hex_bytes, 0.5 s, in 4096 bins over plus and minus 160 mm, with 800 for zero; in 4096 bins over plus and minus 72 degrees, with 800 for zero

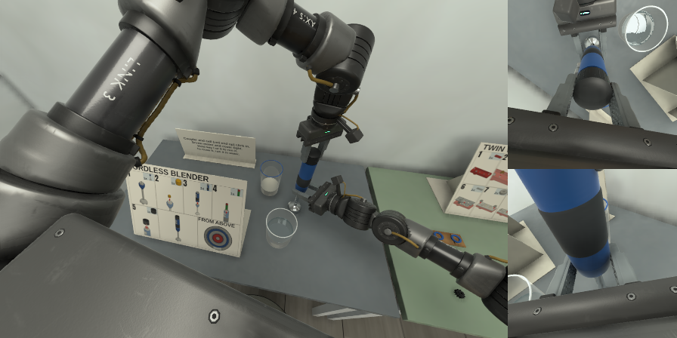R 168 576 393, -66 34 67, 71 0 70, 43. L 172 404 390, 0 100 0, -92 0 -39, 44. Base. Head 22 50. Camera 727, 0 77 64, 100 0 0

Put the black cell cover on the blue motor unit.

800800800800800800B0A7FC8018047FC801959B10800800800800800
